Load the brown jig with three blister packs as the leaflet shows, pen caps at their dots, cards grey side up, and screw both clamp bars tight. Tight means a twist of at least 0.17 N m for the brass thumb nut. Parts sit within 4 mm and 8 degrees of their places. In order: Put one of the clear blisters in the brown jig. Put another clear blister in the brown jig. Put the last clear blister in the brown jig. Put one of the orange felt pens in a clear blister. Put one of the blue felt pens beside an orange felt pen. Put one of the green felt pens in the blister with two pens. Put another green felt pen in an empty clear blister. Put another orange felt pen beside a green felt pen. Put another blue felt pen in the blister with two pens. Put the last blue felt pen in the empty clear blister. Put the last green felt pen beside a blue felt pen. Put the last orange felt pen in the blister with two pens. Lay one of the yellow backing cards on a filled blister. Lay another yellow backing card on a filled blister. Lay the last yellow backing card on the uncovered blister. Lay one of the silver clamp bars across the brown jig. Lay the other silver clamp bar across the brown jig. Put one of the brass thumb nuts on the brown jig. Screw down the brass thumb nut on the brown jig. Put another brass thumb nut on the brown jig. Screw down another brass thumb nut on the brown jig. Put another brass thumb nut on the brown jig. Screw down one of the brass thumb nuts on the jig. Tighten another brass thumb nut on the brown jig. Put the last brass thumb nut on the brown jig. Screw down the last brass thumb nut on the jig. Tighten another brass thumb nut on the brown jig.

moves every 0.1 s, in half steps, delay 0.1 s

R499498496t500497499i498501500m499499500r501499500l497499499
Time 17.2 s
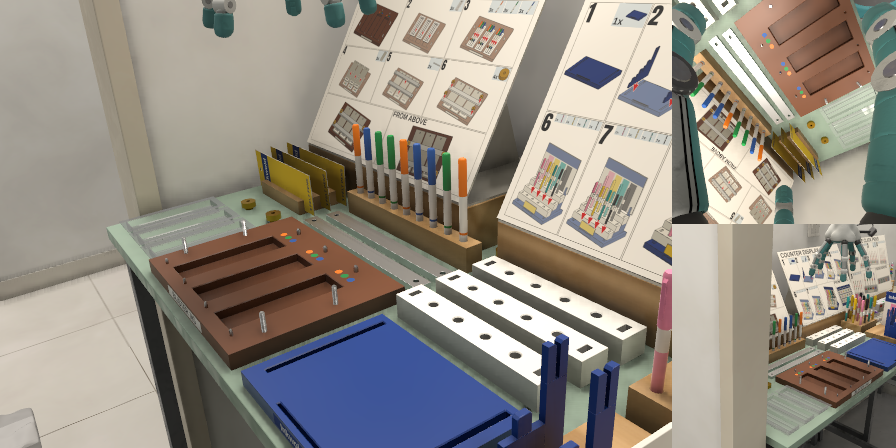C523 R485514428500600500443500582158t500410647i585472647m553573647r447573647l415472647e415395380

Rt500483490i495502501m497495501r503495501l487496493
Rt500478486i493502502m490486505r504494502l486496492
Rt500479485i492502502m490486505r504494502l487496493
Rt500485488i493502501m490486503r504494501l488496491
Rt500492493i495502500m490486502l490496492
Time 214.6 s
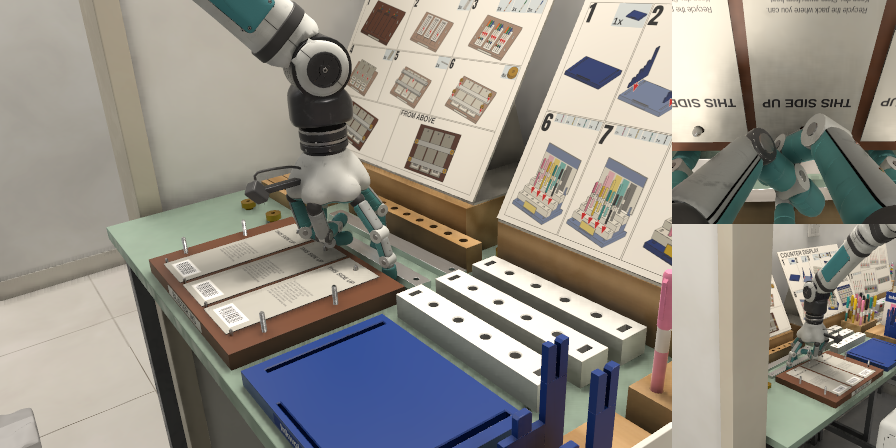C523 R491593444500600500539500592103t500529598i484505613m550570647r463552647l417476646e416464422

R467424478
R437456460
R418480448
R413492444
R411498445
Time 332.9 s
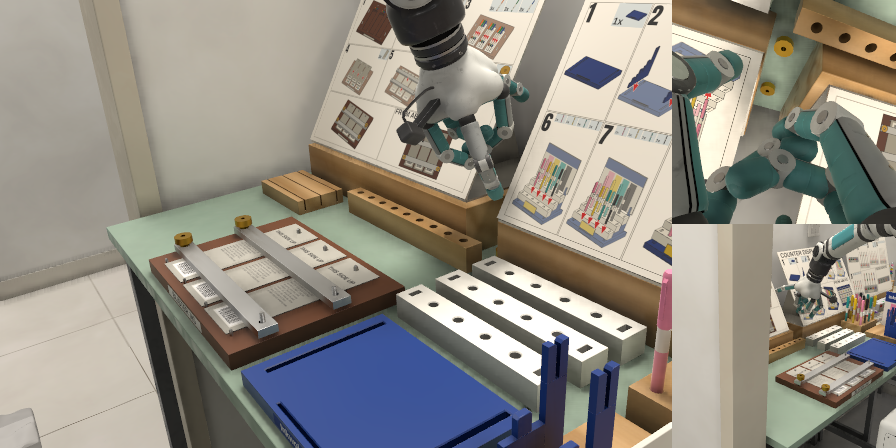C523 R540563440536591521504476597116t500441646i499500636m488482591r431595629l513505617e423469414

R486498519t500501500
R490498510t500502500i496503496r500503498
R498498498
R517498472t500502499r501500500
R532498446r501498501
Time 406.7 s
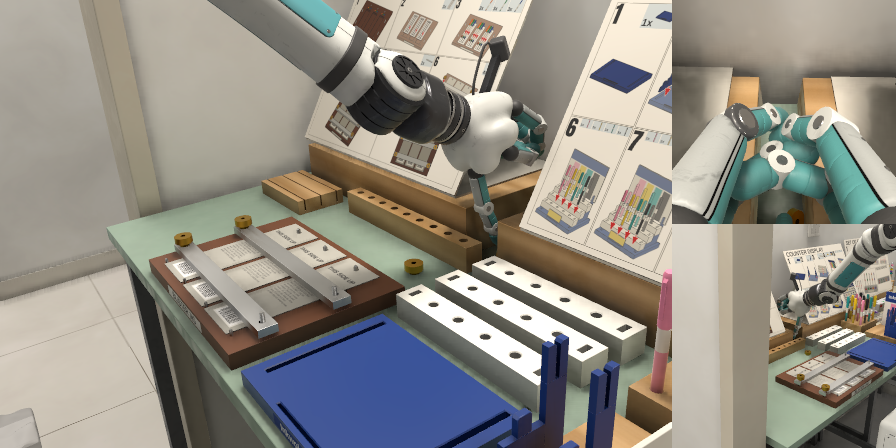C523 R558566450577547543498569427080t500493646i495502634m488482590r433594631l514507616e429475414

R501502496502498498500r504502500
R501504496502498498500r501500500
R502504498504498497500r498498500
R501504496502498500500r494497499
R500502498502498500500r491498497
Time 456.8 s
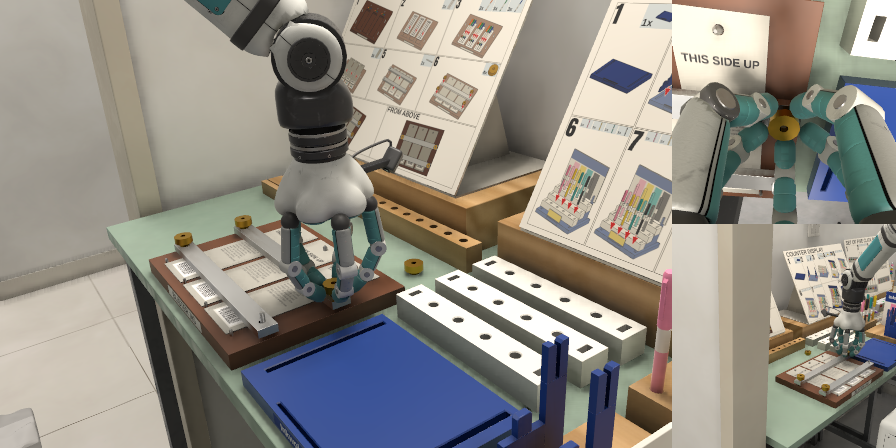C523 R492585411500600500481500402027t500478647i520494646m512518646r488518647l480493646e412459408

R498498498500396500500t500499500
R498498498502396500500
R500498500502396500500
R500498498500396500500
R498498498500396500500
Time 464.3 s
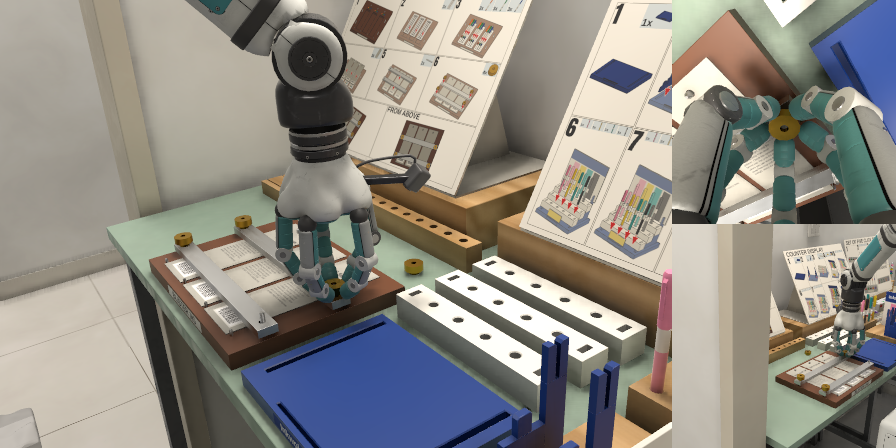C523 R492585411501600500419500441024t500481646i519494646m512516646r488516646l482494647e411459408

R500498500502396500500i501500500
R498498498500396500500t500499500l498499500
R498498498500396500500i501500500
R498500498500396500500l499499500
R500500498500396500500
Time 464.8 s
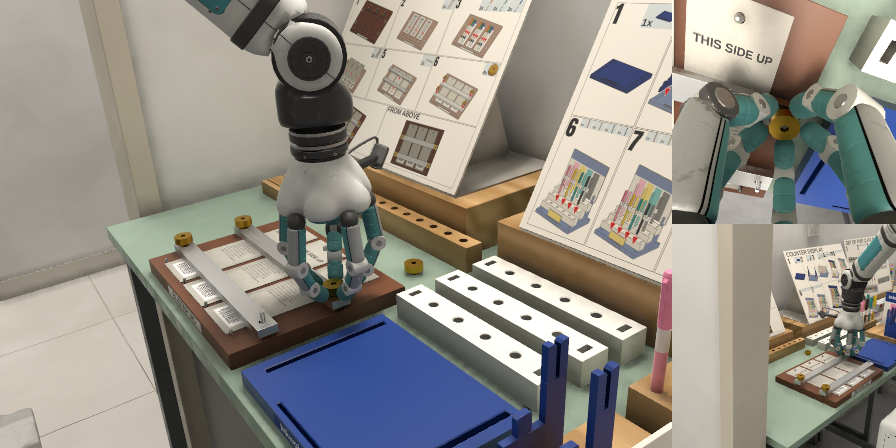C523 R492585411501600501502501400028t500478646i520493646m513517646r487518646l479493647e412459408

R500498500500396500500m500501501
R498498500500396500500
R498498498500396500500
R498498498500396500500
R500498498500396500500
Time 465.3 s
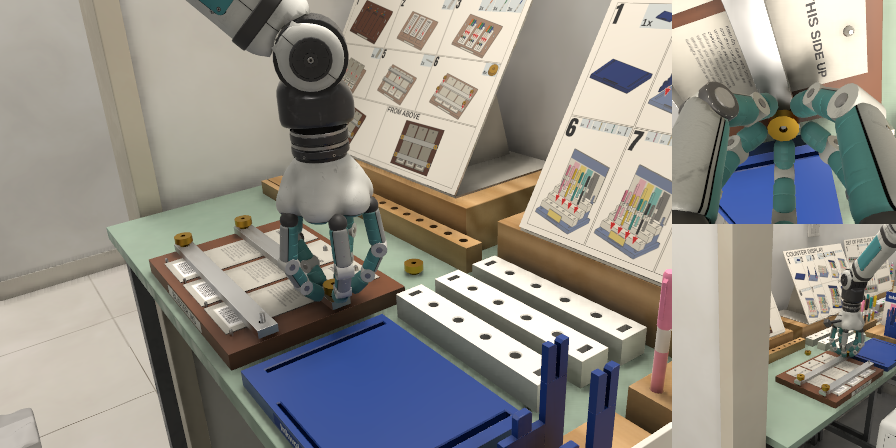C523 R492585411500600501584500445028t500478646i521493646m513518647r487518646l479493647e412459408

R498498500500394502500
R498498500500392502500
R498500500500392500500
R500498498502392500500
R500498498500390500500
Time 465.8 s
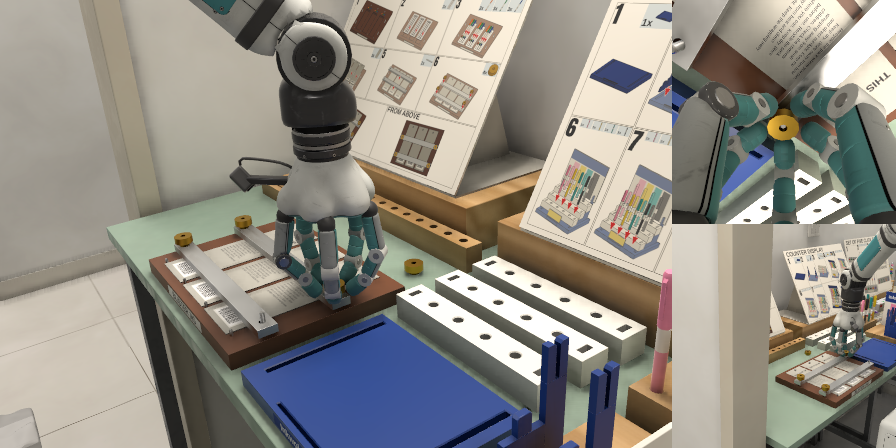C523 R492585411499600500592501540028t500478646i521493646m513518647r487518646l479493647e412460408

R500498500500390500500
R498498500500392500500
R498498500500392500500
R498498498500392500500
R498498498500394500500
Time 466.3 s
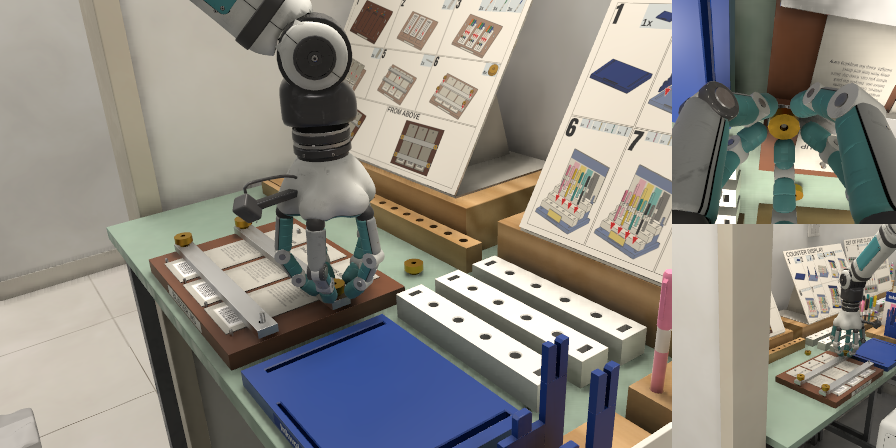C523 R492585411499600499515501599028t500478646i521493646m513518647r487518646l479493647e412460408

R498498498502396500500
R498498500502396500500
R498498500500396500500
R498498500500396500500
R498500498500396500500
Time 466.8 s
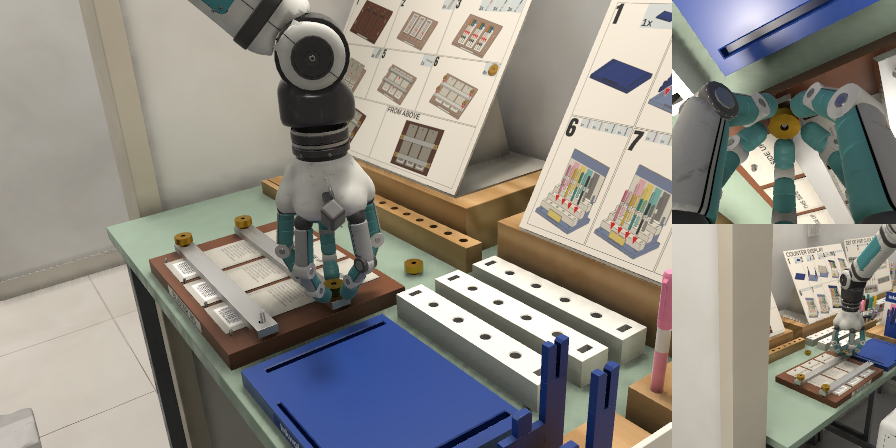C523 R492585411500600499426500568028t500478646i521493646m513518647r487518646l479493647e412459408

R500500498500418500500
R500498498500460500500
hold
hold
hold
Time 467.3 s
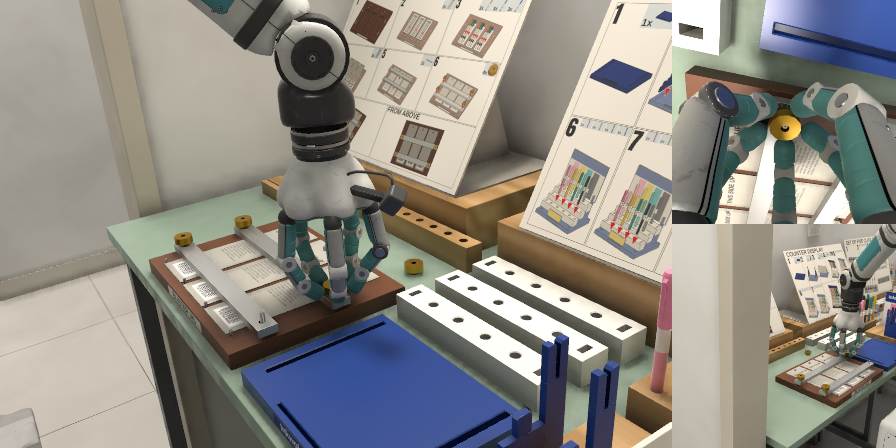C523 R492585411500600499402500518028t500478646i521493646m513518647r487518646l479493647e412459408

hold
hold
R498500498
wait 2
R500498500
hold
Rt500501501i499500501m499498500r500499501l502501500
Rt500504501i496501501m497495500r502496501l505502500
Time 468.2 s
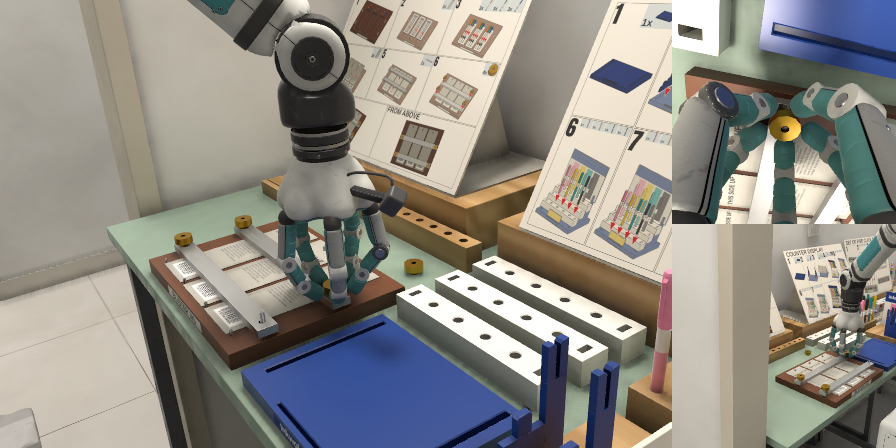C523 R492586411500600499402500518028t500478646i521493646m513518647r487518646l479493647e412460408

R498500498500502498500t500505500r503496500
R498500498500506498500t500506500i494502500m496495500r504495500l505502500
R498498500500516500500t500506499i494502499m499499499r501499499
R500498500500550500500t500504498i494503497m496495497r503495497l505502497
R500500500500586500500t500508495i488505493m492490493r507490493l512503493
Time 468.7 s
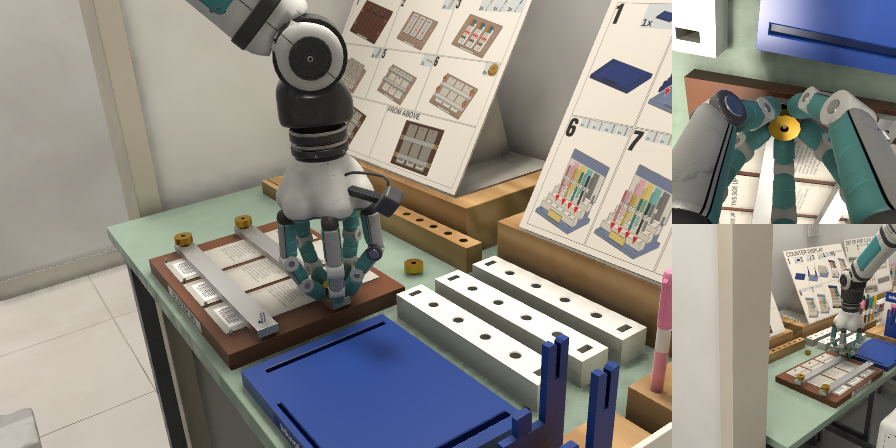C523 R492585411500600499403501523021t500483648i518493648m511515648r489515648l482495648e412459408

R498500498500602500500t500511493i483507489m488484489r511484490l517504490
R498498500500606500500t500511493i483507489m487485489r510485490l517503490
R498498500500606500500i484508489m486487489l517502490
R498498500500606500500i484509490r508486491
R498496498500606498500i484510490m485489490l517501491
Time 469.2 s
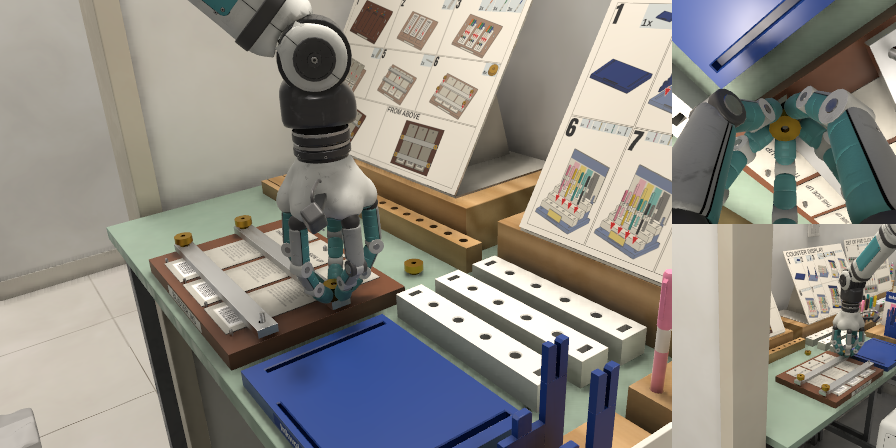C523 R492586411499600499457501590018t500483646i516492647m513512647r491514646l484497646e412460408

R498496500500606498500r507486492l517500491
R498496500500608500500
R498496500500608500500i485511490m483491490r505485492l518499491
R498496500500608500500
R498496500500608500500i485512490m481492490r503483491l518498491
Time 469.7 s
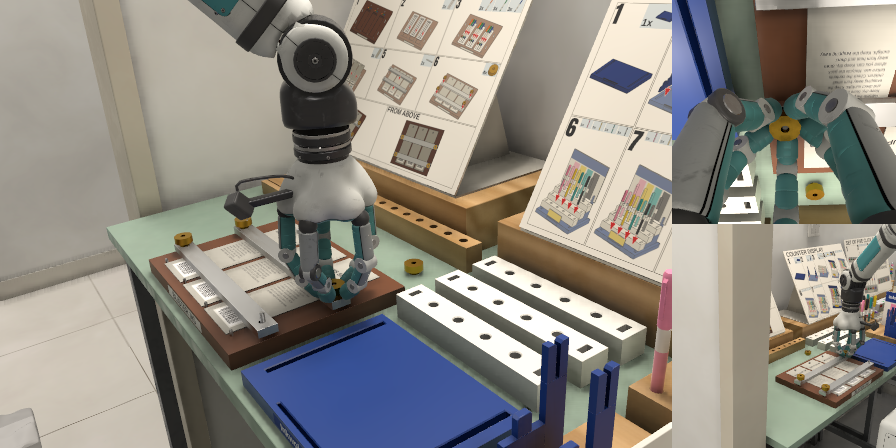C523 R492586411499600499551501586018t500483646i516492647m514511647r493515646l484497646e412460408

R500496502500608500500
R502496500500606498500i487511491m481492490r504482490
R502496500500606498500i487509491l516505490
R502496498500608500500
R502496498502608500500
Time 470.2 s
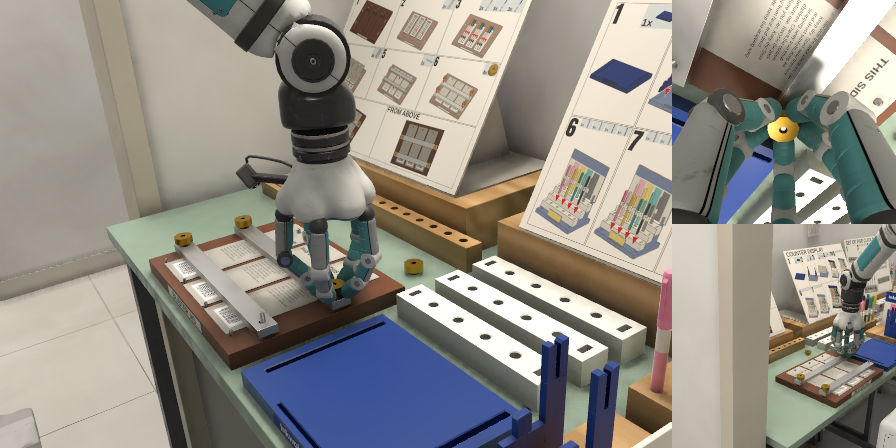C523 R491586411499600500600501505018t500483646i515495646m511513646r490514647l484492647e412460408

R500496498500608498500
R500496498500608498500i488507492m483492490
R500496498500608500500
R499496496500608500500t501511494i490510493m480494490r502479490l520499489
R498496498500608500500t501511494i492514493m483493491r498478490l520496489
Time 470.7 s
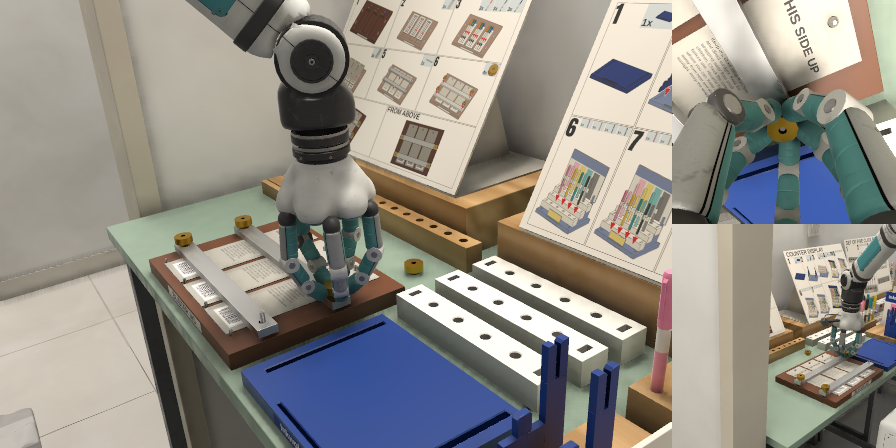C523 R492586411500600501559501420018t500484646i513491645m510512646r495517646l482498646e412460408

R498496498500608498500t501511494i492516493l521495489
R498496498500608498500t501511494i493517493l521494489
R498496498500608500500t501512494m483494491l522492489
R498498500500610500500t501513493i491511493m483495492r498479491l522489489
R499498504500608500500i489506493m489494493r500483492
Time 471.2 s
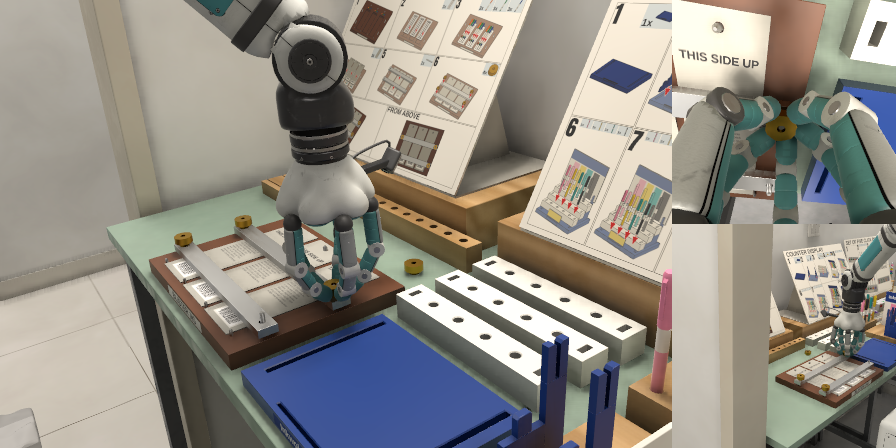C523 R492586410501600500467500406017t500481647i516499646m507513645r492514646l481501646e412459408

R501496506500578498500t501515492i490498496m491494495r499484493
R504496501500534498500i488493496m497492496r504490494l519493490
Rt500515492i486492495m498491496l519494491
Ri485492494r505492495l518494491
Rt500514493i486496494m497492496r504493496l516499492
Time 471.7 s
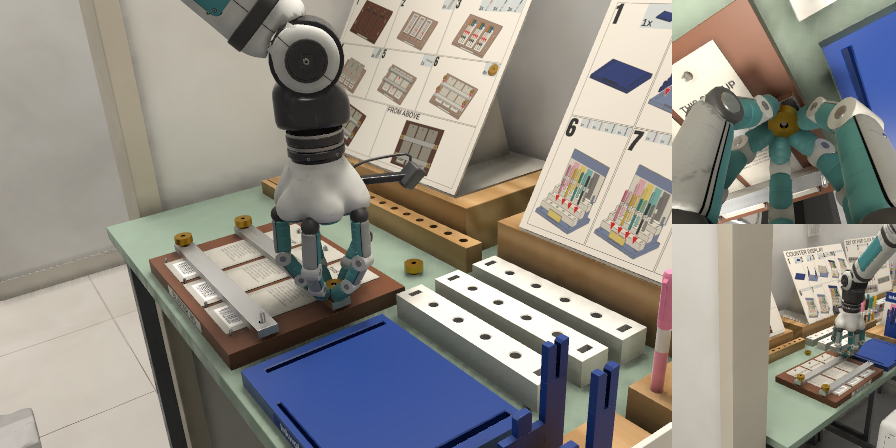C523 R491586411500600500423500436017t500480647i518504645m504514645r490510645l485497645e411459408

Rt500507497i494498498m499497498r502497498l507498497
Rt500500499i500501500m499500500r499500500l500499500
Rt500499500i501500500m500501500l499499500
R506498501i501499500r499500500
Rt500499500m501500499l500498499
Rt500498500i502498500m502500499r499500499l500497499
Rt500496500i505497500m504502500r498501499l498496499
